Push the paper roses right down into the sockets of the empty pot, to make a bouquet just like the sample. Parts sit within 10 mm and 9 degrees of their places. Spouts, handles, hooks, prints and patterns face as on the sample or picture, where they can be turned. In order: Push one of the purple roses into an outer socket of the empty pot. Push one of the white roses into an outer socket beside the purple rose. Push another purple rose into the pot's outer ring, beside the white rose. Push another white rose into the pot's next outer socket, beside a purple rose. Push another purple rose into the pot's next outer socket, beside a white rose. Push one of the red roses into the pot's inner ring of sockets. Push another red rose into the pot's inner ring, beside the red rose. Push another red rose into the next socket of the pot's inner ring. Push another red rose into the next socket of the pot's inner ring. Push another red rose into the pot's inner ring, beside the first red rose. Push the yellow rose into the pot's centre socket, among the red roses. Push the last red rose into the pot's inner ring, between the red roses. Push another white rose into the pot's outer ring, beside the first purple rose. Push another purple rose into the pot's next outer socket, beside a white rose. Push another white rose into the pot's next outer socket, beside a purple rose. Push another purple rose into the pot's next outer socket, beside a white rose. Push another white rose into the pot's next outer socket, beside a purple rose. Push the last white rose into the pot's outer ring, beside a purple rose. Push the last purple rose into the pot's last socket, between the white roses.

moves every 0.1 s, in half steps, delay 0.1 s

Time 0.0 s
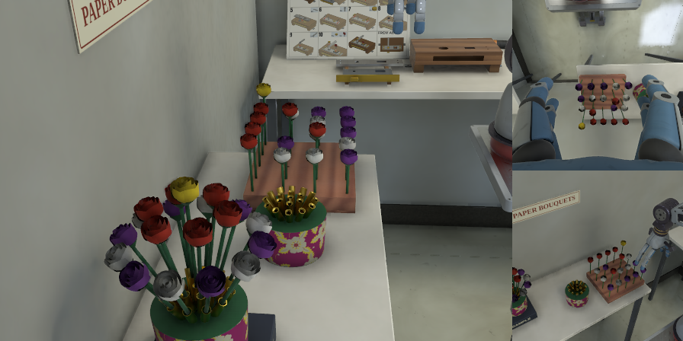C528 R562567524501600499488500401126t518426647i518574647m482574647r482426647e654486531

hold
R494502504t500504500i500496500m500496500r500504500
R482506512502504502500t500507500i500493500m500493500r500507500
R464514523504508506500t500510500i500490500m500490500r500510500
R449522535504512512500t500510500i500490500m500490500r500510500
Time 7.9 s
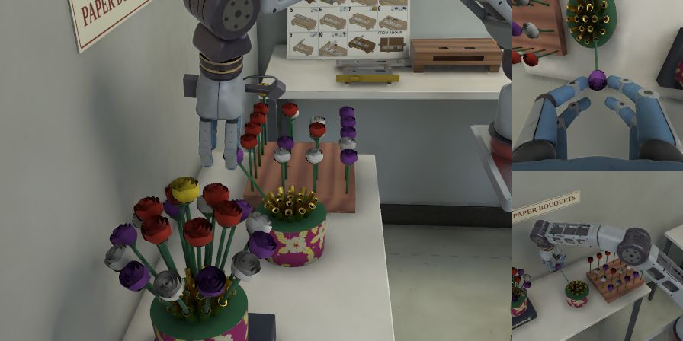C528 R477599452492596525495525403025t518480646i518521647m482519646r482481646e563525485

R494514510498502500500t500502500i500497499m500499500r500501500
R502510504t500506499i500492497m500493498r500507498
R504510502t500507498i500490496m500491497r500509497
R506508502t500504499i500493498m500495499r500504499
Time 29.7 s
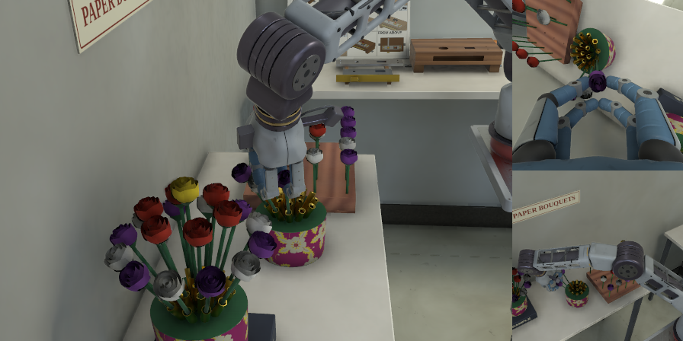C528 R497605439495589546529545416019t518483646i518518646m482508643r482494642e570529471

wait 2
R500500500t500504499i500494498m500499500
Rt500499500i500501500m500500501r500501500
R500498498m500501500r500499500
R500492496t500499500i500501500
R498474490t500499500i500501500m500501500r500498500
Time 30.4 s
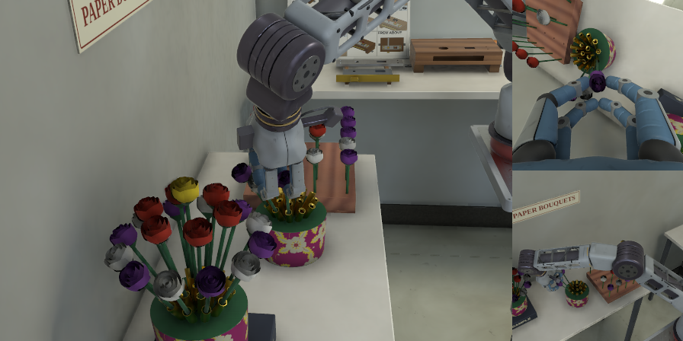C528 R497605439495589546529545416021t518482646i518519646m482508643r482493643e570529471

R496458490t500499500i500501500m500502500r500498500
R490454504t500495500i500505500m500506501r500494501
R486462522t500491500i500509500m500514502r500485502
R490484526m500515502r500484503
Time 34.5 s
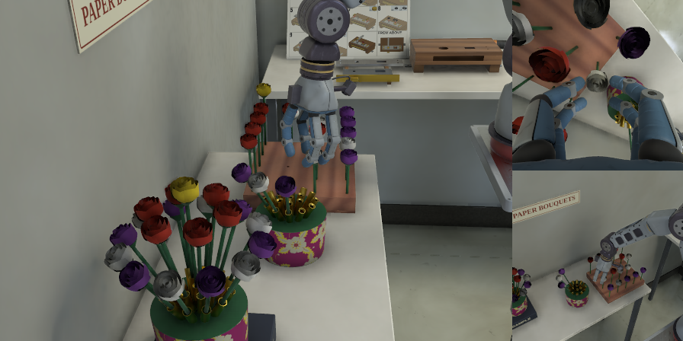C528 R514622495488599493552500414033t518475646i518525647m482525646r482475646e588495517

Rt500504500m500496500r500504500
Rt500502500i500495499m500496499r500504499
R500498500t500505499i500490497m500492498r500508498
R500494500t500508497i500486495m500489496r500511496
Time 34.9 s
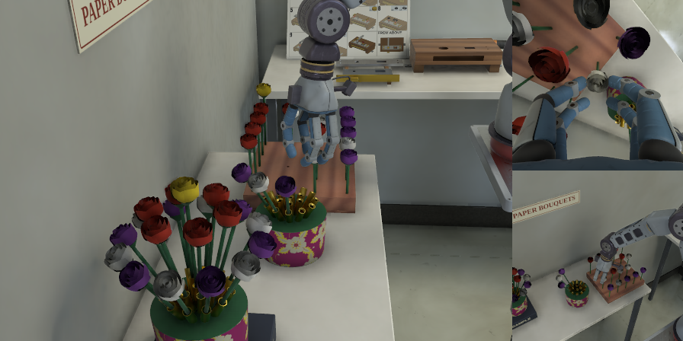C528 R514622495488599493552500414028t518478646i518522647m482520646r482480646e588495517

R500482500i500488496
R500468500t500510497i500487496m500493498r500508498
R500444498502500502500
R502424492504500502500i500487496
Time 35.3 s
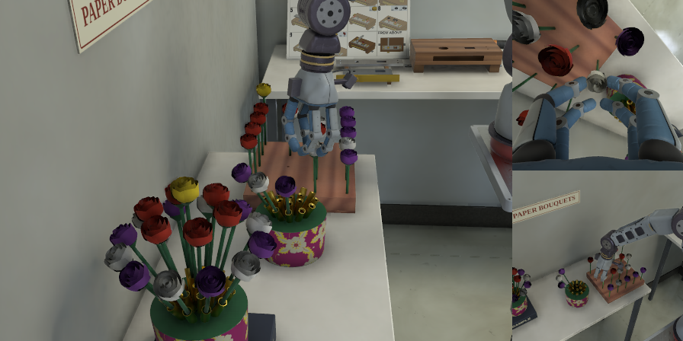C528 R514619495488599493552500414024t518479646i518519646m482511642r482490643e590494518

R501416466510500504500t500507498i500489497m500501501r500499501
R501424438516500506500t500504499i500493498m500504502r500495502
R502438414520500510500t500503499i500495499m500506502r500494502
R502452404522500510500t500502500i500497500m500506502r500493502
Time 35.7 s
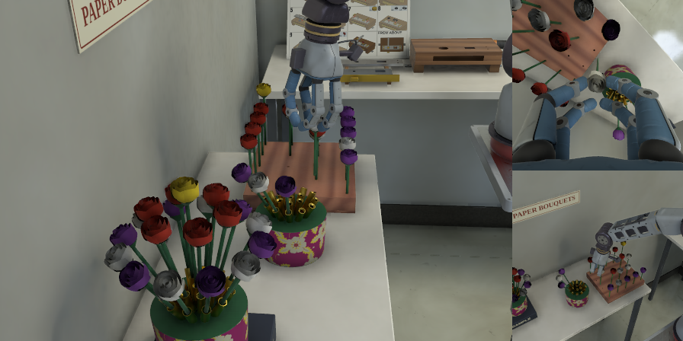C528 R514601487485599501552509415023t518480646i518518646m482511644r482490644e599491517

R502466396524500512500t500501500i500498500m500505502
R500474392524502512500i500499499m500504501r500496501
R502482390524502512500t500501500i500499500m500503501r500497501
R500490390524500512500m500503501r500497501
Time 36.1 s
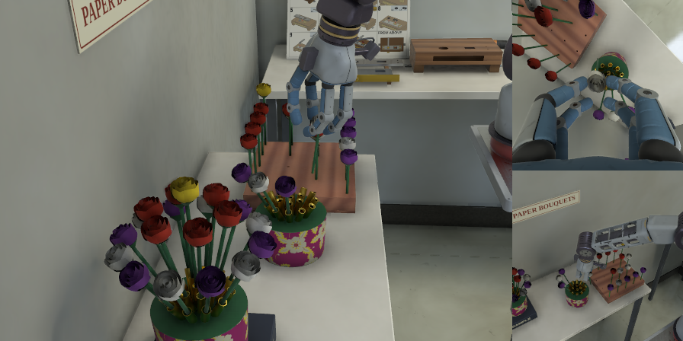C528 R514594466477596518550527418024t518479646i518519646m482517646r482484645e599492506

R500496390524500512500i500499500
R498502392522500510500t500500499
R496512404518500508500m500501500r500499500
R497522422514500506500i500499499
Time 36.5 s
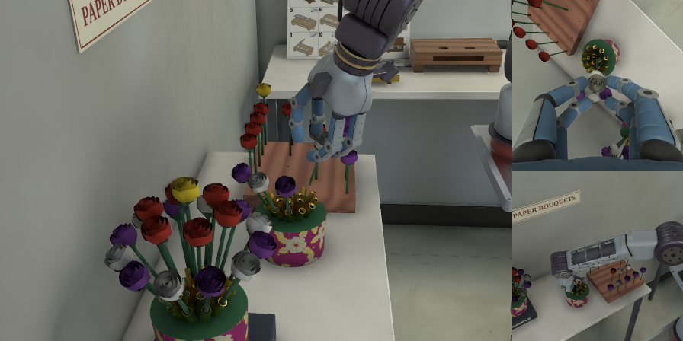C528 R514594444470589534548544424025t518479646i518520647m482519646r482482646e594500489

R493530456508500504500t500503500i500496499m500498499r500502499
R492532486504500502500t500507499i500492498m500492498r500507498
R494522502t500509498i500487496m500489496r500511496
R498512502i500489496m500492497r500508497
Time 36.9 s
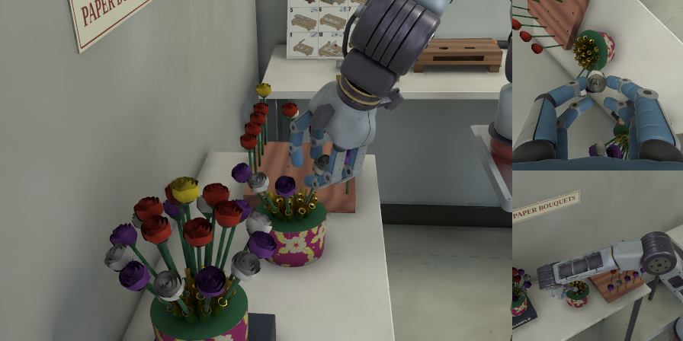C528 R512599437469587539546550427023t518480646i518519647m482515645r482485645e590508478

Rt500506498i500491497m500497499r500503499
Rt500504499i500493498m500503502r500497502
Rt500503499i500495499m500505502r500495502
Rt500502500i500497499m500505502r500495502
Rt500501500i500498500m500505502r500496502
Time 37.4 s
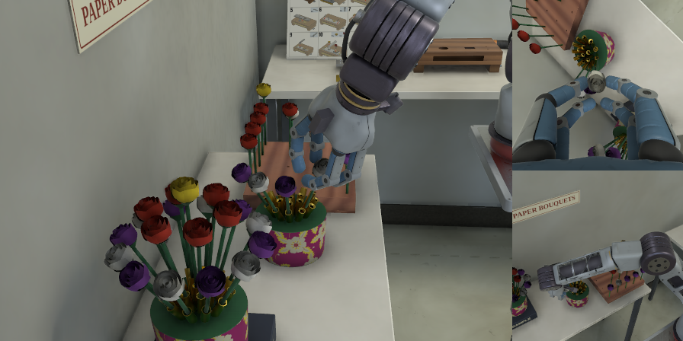C528 R512600437468587539546550427022t518481646i518518646m482512644r482488644e590508478

R496502502r500497501
R492506504502500500500i500499500r500497501
R492510506m500502500
R496510504t500501500
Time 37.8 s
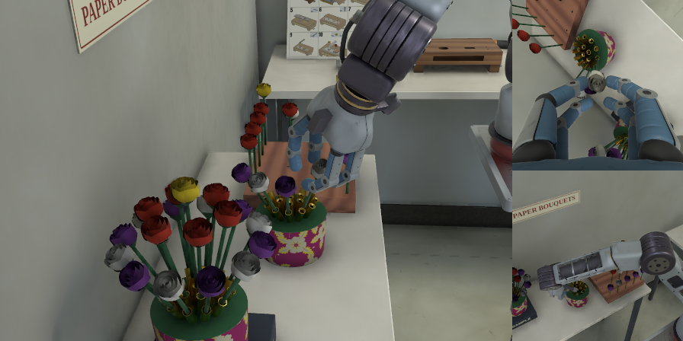C528 R512601437468587539546550427023t518480647i518519647m482517646r482484646e589509478

R498510504
R498510504
R498508504r500499500
hold
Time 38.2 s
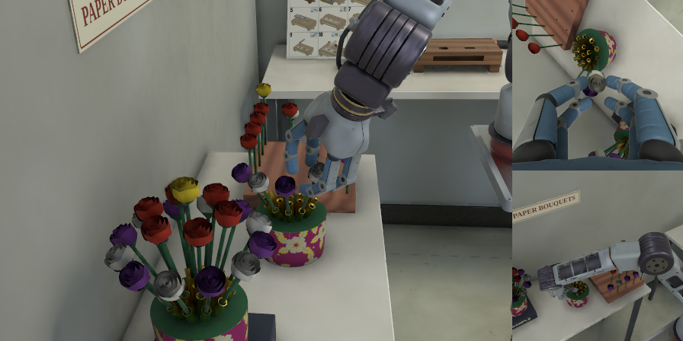C528 R511603438468586539546550427024t518480647i518519647m482518646r482483646e589509478

hold
hold
R500502502t500505498i500494498m500496499r500504499
R500504502t500508497i500489496m500491497r500510497
R498508504t500510497i500486495m500488496r500512496
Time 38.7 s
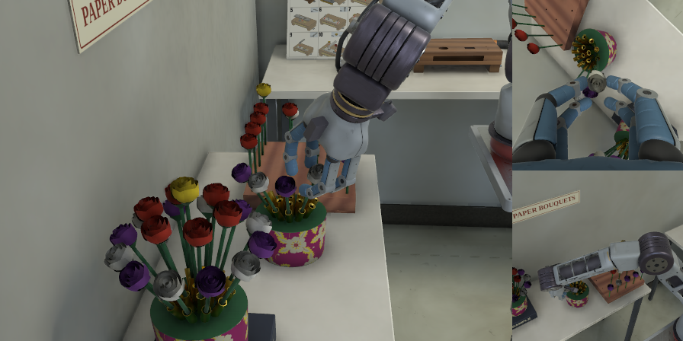C528 R511603439468586539546550427023t518480646i518519647m482516646r482484646e588509478

R498512506t500509497i500486495
R498510506t500510497i500485495r500506498
R498508504r500503499
hold
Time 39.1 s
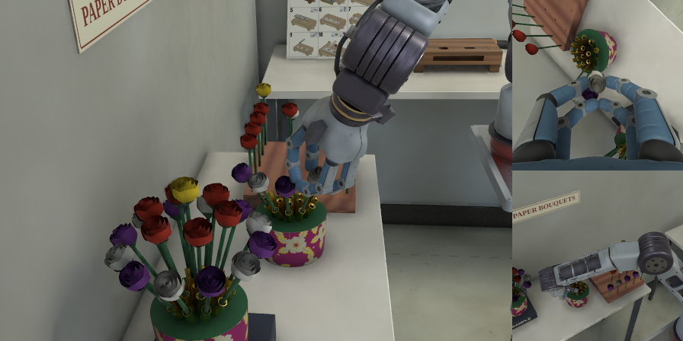C528 R511605439468586539546550427019t518482646i518517646m482507643r482493643e588509478

R498504502
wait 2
Rt500504499i500494498m500499500r500501500
R500500500t500499500i500501500m500499500r500501500
R500496498m500501500r500499500
R500490496t500499500i500501500
R504474492t500499500i500501500m500502500r500498500
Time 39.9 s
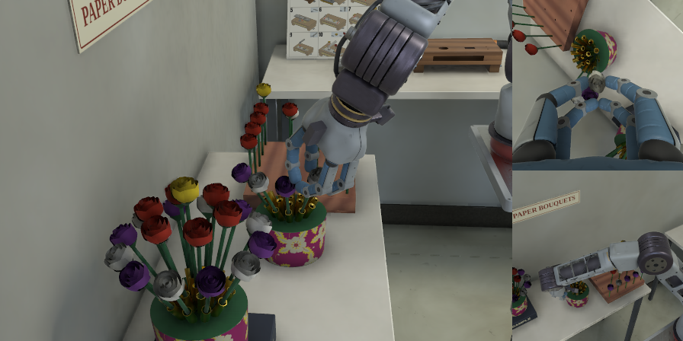C528 R511605439469586539546550427021t519481646i518518646m482508643r482493643e588509478

R504458492
R496452504t500495500i500504500m500506501r500494501
R488460518t500492500i500508500m500514502r500485502
R486482522t500492500i500508500m500515503r500484503
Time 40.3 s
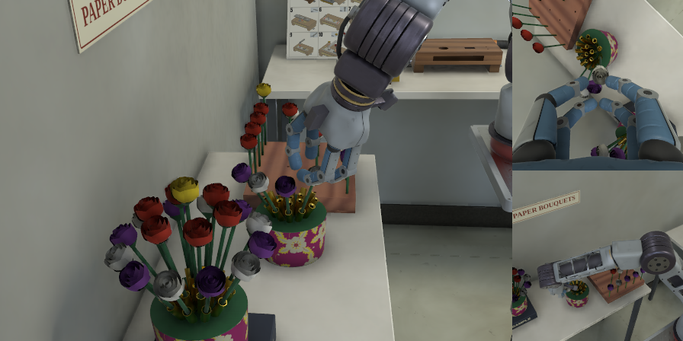C528 R511598439468586539547550427024t519479646i518520646m482510643r482491643e589508479

R490506518t500496500i500506500m500513502r500487502
R492520514r500492501
R494520510m500504501r500496501
R494524512
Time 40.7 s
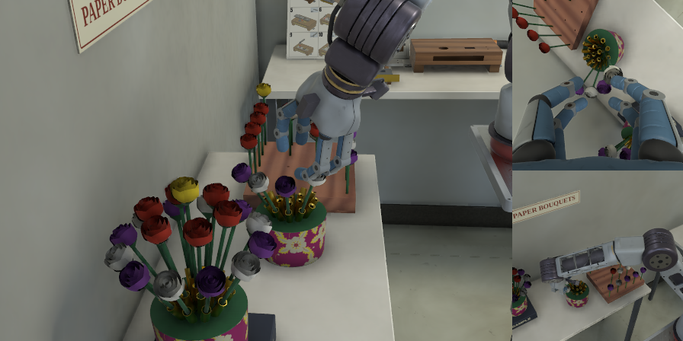C528 R508597442468586539546550427039t519472646i518527646m482526646r482475646e589507481

R494526512i500502501
R496522510i500503501m500501500r500499500
R496516508
Ri500503502
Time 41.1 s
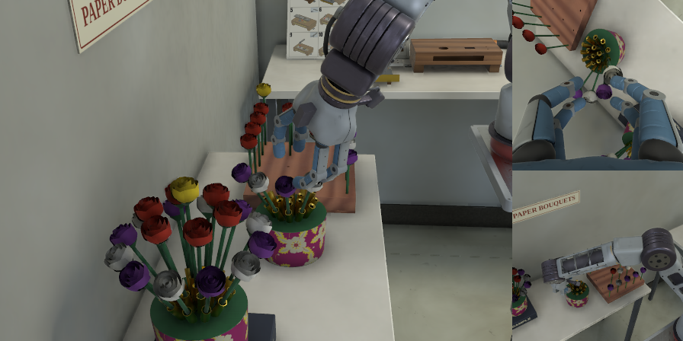C528 R508601444469587539547550427039t519472646i518526646m482528647r482472646e588507481

hold
Ri500504502
R498506504
R500504502
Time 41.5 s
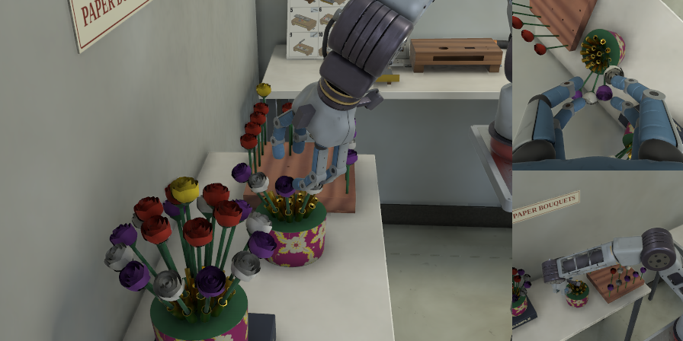C528 R507601445469587539547550427040t519472646i518528647m482528647r482472646e588507482

R502494500
R510484502498500500500
R522480524492498498500i500501500
R535484551486494498500i500498499
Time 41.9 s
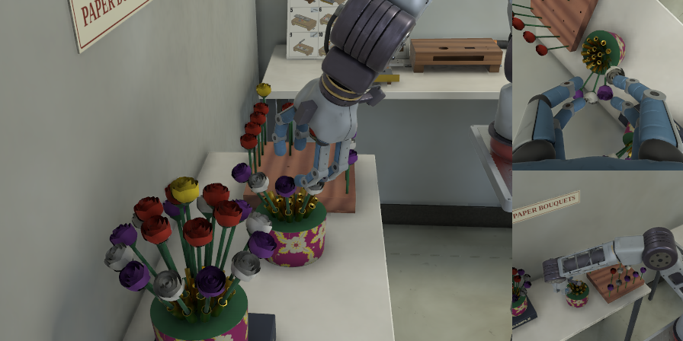C528 R509600445469587538547549426042t519472646i518530648m482528647r482472646e588507482

R541496577478492496500
R544510589474492494500
R542520595470492493500
R540524595468490491500
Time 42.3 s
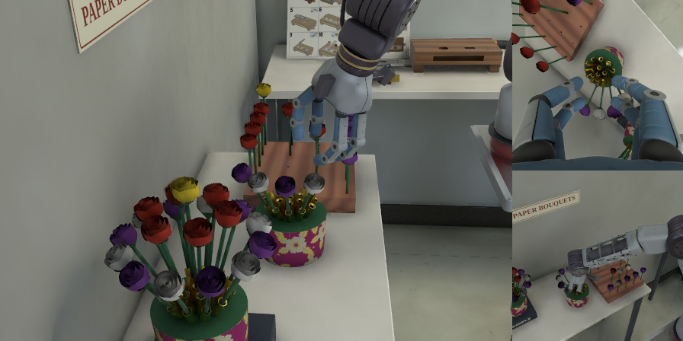C528 R517600461470593522552535422041t519472646i518529647m482528647r482472646e598496497

R538528595468490491500
R538534593468490493500
R536540589470490493500
R532546585474490492500
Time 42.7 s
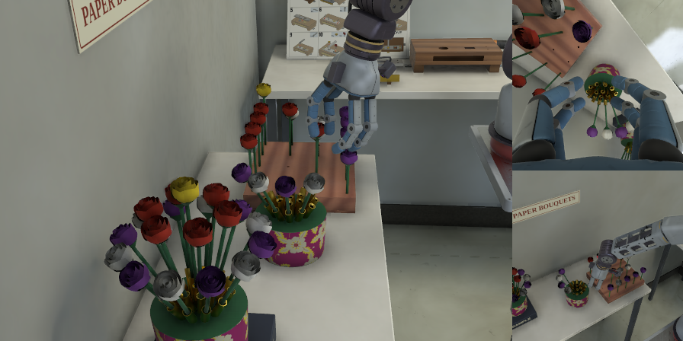C528 R525606479474597498559514420041t519472646i518529647m482528646r482472646e607488514

R525552570480492494500
R519554552484494496500
R511548528
R504540510
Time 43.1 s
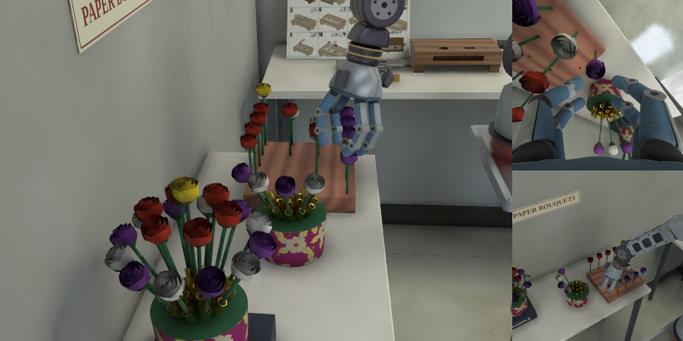C528 R530617492478596483562501422041t519472646i518529647m482528646r482472646e608487521

R502524500500500498500
R500512498
hold
hold
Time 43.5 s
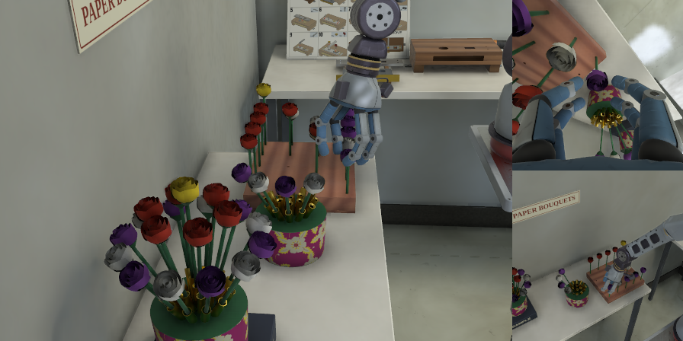C528 R530621492479596483562500422041t519472646i518529647m482528646r482472646e603489521

hold
R500502500t500501500i500498500m500498500r500501500
Rt500504500i500495500m500495500r500505500
Rt500504500
Rt500504500i500495500m500495500r500505500
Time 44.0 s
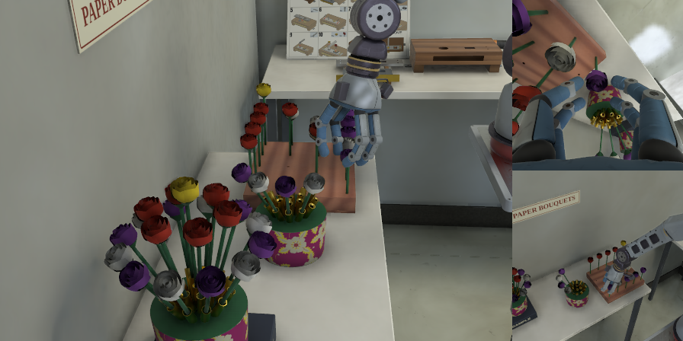C528 R530621492479596483562500422038t519473646i518527647m482527646r482473646e603489520

Rt500504500i500496500m500496500r500504500
Rt500503499i500495499m500495499r500505499
R500498500t500501500i500499500m500499500r500501500
R500494500t500501500i500498500m500498500r500501500
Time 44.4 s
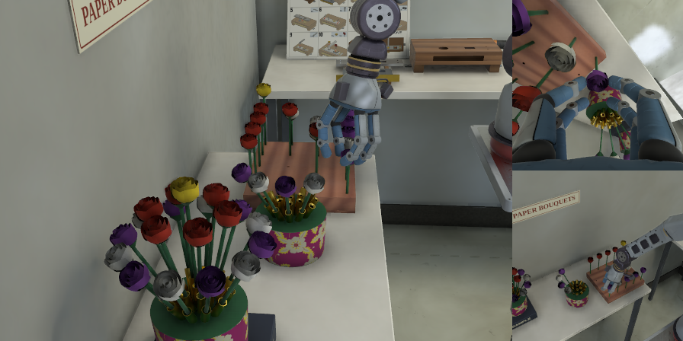C528 R530621492479596483562500422028t519478646i518522647m482521646r482479646e603489520

R500482500t500505499i500493498m500494498r500506498
R500466500t500509497i500487496m500489496r500511496
R502442496502498502500t500509497i500487495m500489496r500511496
R502426484504496504500t500509498i500487496m500492498r500508498
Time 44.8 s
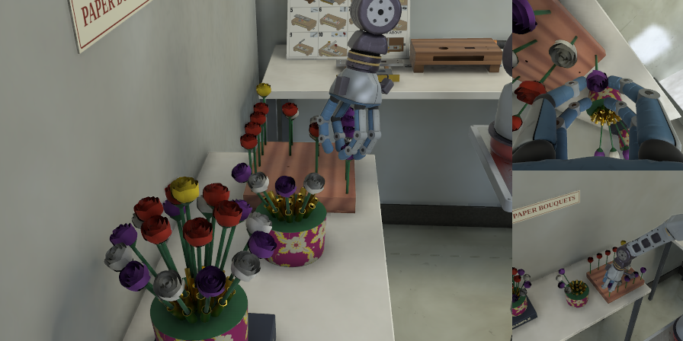C528 R530618492479596483562500422026t519479646i518521646m482515644r482485644e606488521

R501424454510490510500
R501434426516484516500t500507498i500490497m500501501r500499501
R500448410520480520500t500504499i500494499m500505502r500495502
R500460408522478520500t500503499i500496499m500506502r500494502
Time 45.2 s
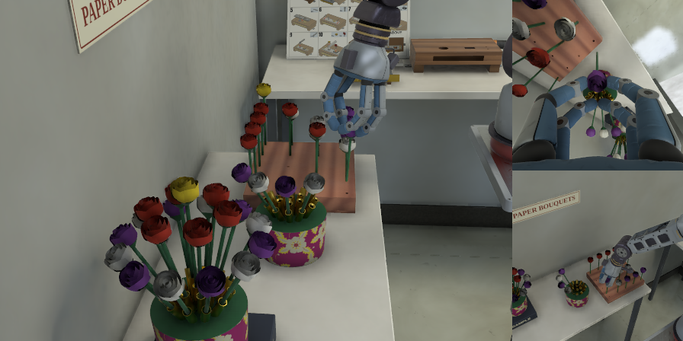C528 R530603484473596488567509427022t519480646i518519646m482508643r482492643e616485522

R498472408522478520500t500502499i500497499m500506502r500494502
R498476410522478522500t500501500i500498500m500505502r500495502
R496482406522478522500i500499500m500504501r500496501
R494486404520478520500t500501500m500503501r500497501
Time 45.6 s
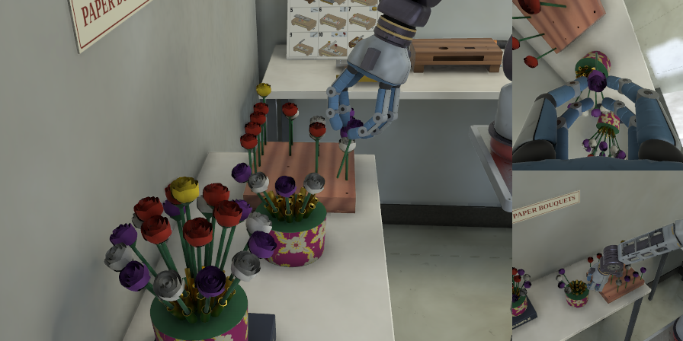C528 R530596466461592498575530441023t519480646i518519646m482515645r482485645e617486516

R490498408518482518500t500500499i500499500
R487510422514486516500m500502501r500498501
R483524450508490510500i500500499
R484528482504494504500t500501500i500499500m500501500
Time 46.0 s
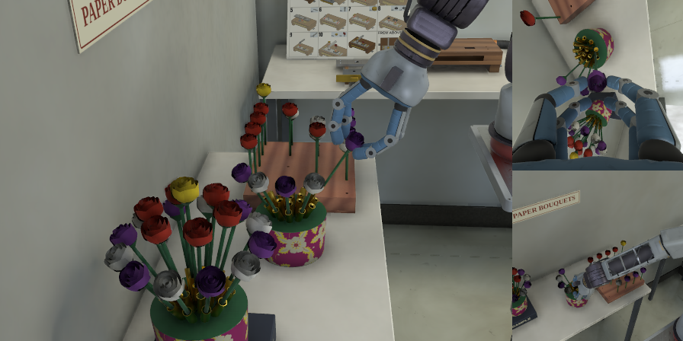C528 R528596447450586504577547457024t519479646i518520647m482518646r482482646e612489504

R488520500502498502500t500503500i500496499m500497499r500503499
R494510502t500505499i500493498m500494498r500506498
Rr500505498
Ri500495499m500498500r500502500
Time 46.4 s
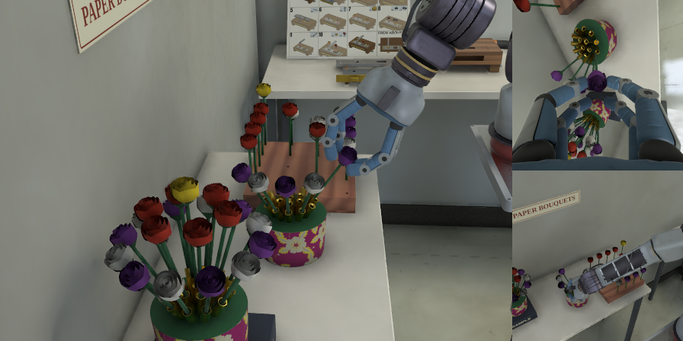C528 R525600445448585505577550460023t519480646i518519646m482516646r482484646e609491500

Rt500502500i500497500m500501501r500499501
Rm500503501r500497501
R500502500t500501500i500498499
R496504498498500496500i500498499m500503500r500497500
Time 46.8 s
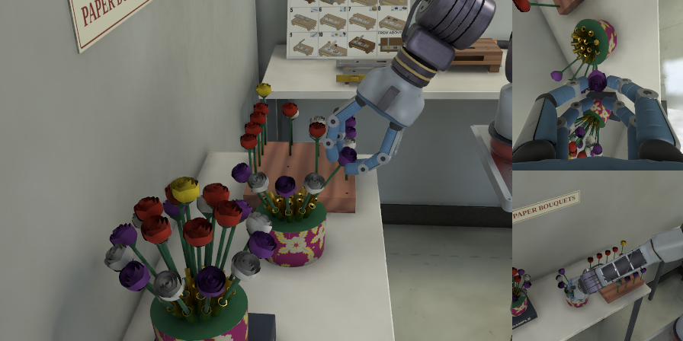C528 R525600445448585505577550460023t519480646i518519647m482515646r482485646e609491500

R494506498498500494500i500499499
R492508500t500501500i500499500
R494510502500500498500
R494510502r500499501
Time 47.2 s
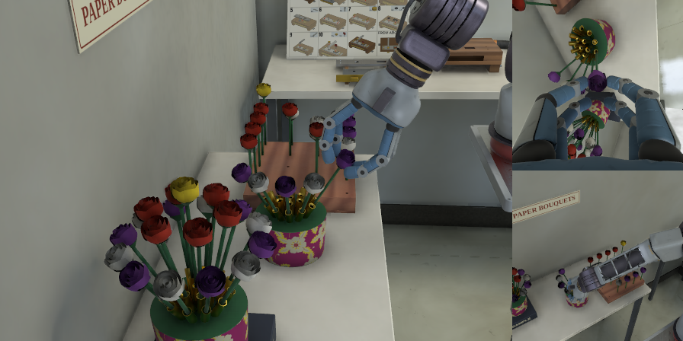C528 R524601445450586504578547459024t519480647i518520646m482517646r482482646e608491500

R496510502
R498508502m500501501
R498504502
hold
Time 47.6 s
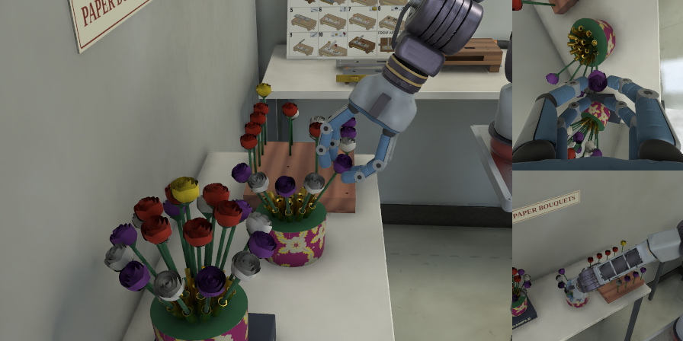C528 R524603446450587504578547459024t519480647i518520647m482518646r482481647e607492499

hold
hold
R500502500t500504498i500494498m500495498r500505498
R498504502t500507497i500488496m500490496r500510496
R498506502t500509497i500486495m500488496r500512496
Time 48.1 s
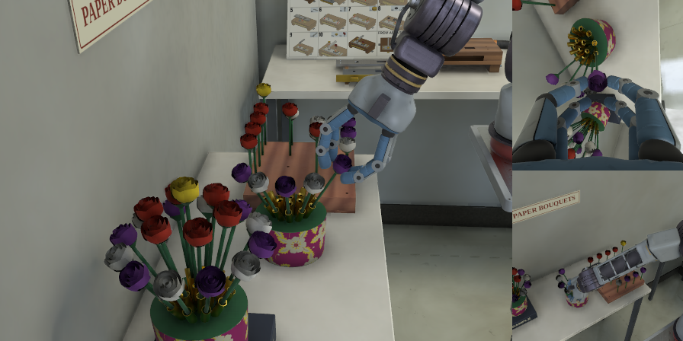C528 R523603446450587504578547459023t519481646i518520647m482516646r482483646e606492499

R496508502
R496508502t500509497
R496508504i500487496
hold
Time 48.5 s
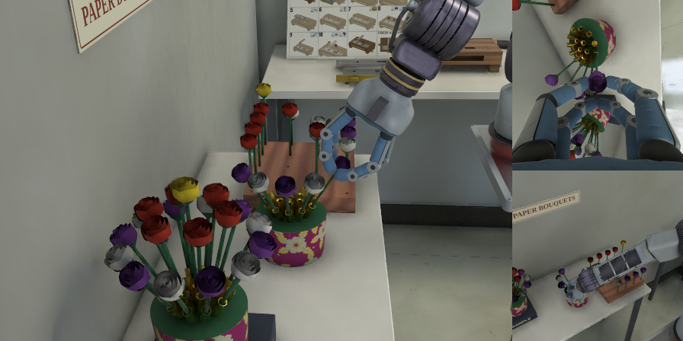C528 R523604446450587504578547459020t519482646i518518646m482507643r482493643e606492499

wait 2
R500500500t500504499i500494499r500501500
Rt500499500i500501500m500499500r500501500
R502496498m500501500r500499500
R502492496t500499500i500501500
R506474494t500499500i500501500m500502500r500498500
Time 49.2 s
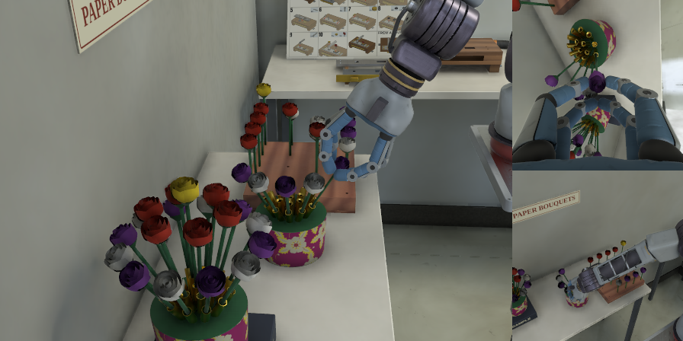C528 R523604446450587504578547459020t519482646i518518646m482507643r482492643e606492499

R506458494t500499500i500501500m500502500r500498500
R494452500t500495500i500505500m500506501r500494501
R480462508t500491500i500509500m500515502r500485502
R476484512m500516503r500485503
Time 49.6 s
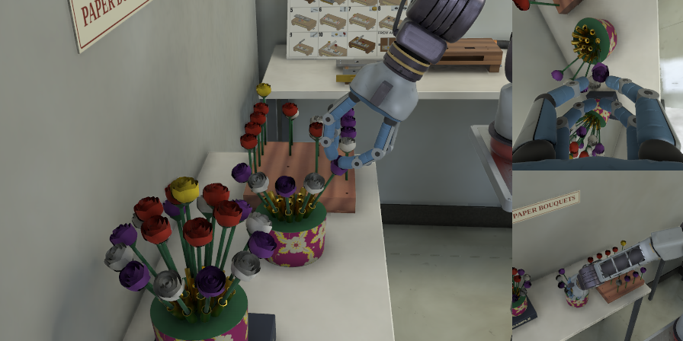C528 R523597445450587504578547459025t519479646i518520646m482510643r482490643e608491501

R482506510t500496500m500513502r500488502
R486520508t500499501r500493502
R490520508m500504501r500496501
R490524508i500501501
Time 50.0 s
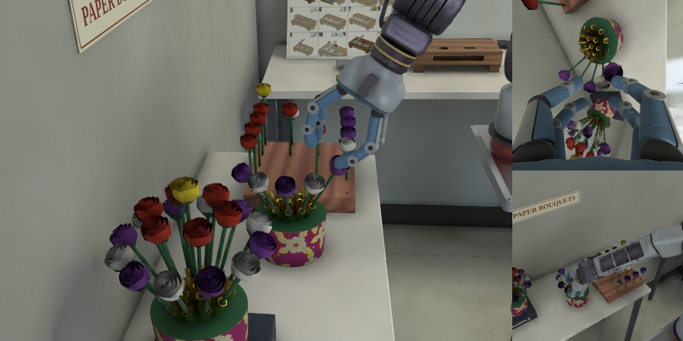C528 R519596447450587504578547459039t519472646i518527646m482526646r482474646e607491502

R490526508
R490522508i500502502r500499500
R492516506
Ri500502502
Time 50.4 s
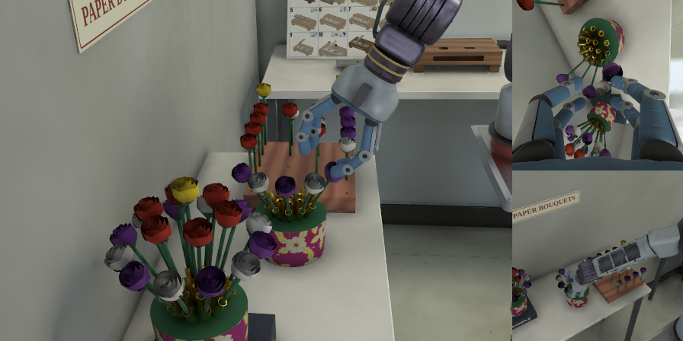C528 R518600449450587504578547459039t519472647i518527646m482528647r482473647e605492501

R496510502i500503502
hold
Ri500503501
R498502502
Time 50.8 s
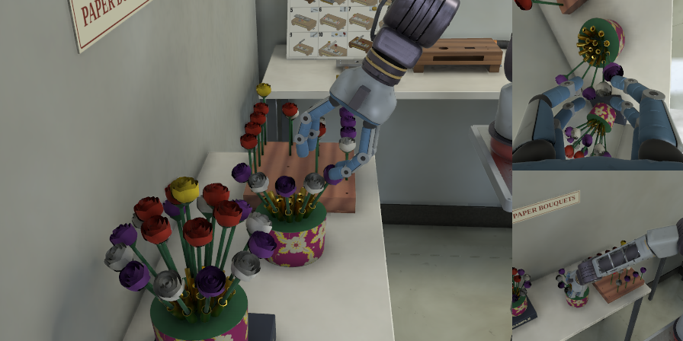C528 R517601449451587504578546459040t519472647i518528647m482528647r482472647e604492500

R502490502500502500500
R500478506498504498500
R487468528494510496500i500499500
R467468555492516492500
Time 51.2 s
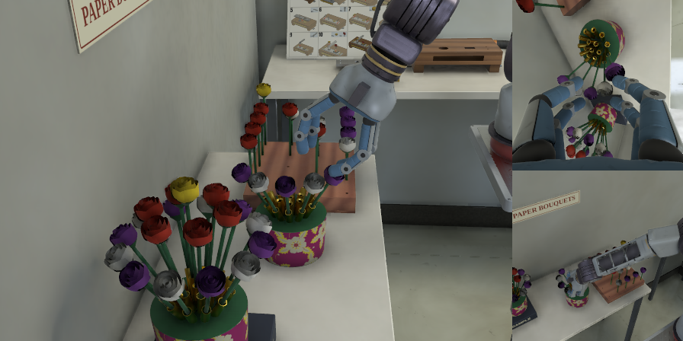C528 R517599449451587504578546457042t519472647i518530647m482528647r482472647e605492501

R451474575490522486500i500498499
R442484581488526484500
R442494581486530484500
R443500577486530484500
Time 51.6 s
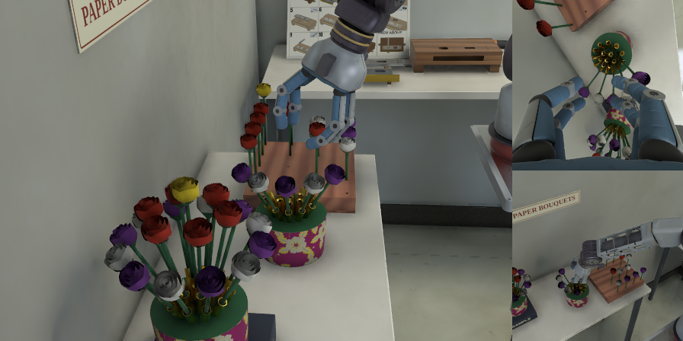C528 R509594463459591504574536443040t519472647i518528647m482528647r482472647e603491507

R445504573486530482500
R445510573486530482500
R445516573486530484500
R445522575488530484500
